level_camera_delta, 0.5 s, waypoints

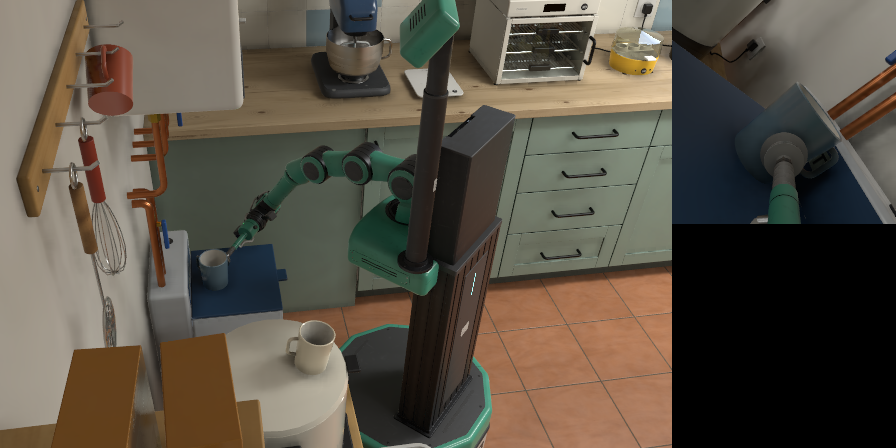R -301 1372 1606, -43 11 -90, -55 -82 17, 0. Camera 1419, 2 61 80, 100 -3 0

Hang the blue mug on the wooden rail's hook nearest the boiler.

R496500491500500500500
